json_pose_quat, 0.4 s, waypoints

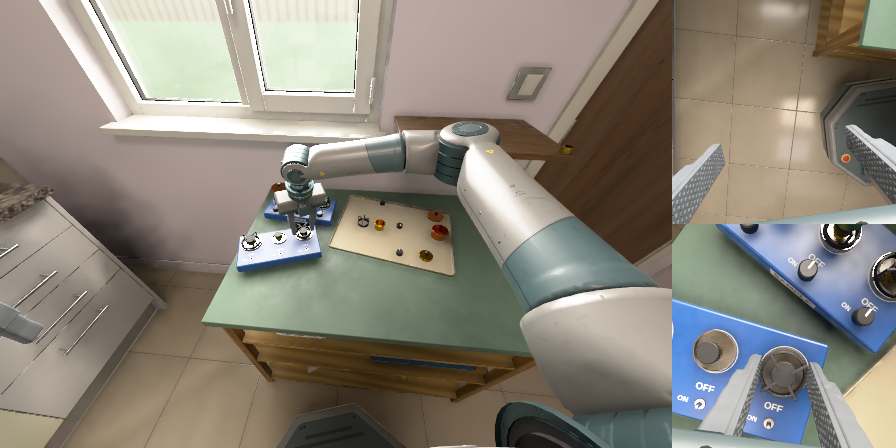R 659 7 850, 22 5 -97, 20 -98 0, 48. L 331 466 1025, 0 0 -100, 0 -100 0, 128. Base. Head -10 43. Camera 136 -11 1354, 71 -12 -69, -17 -99 0
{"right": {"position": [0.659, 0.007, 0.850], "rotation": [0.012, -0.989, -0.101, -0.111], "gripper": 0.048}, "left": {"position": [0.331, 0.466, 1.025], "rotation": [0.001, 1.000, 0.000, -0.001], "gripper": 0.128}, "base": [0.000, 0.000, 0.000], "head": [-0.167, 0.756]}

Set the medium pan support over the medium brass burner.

{"right": {"position": [0.658, 0.007, 0.840], "rotation": [0.012, -0.989, -0.100, -0.112], "gripper": 0.038}, "left": {"rotation": [0.000, 1.000, 0.000, -0.001]}}
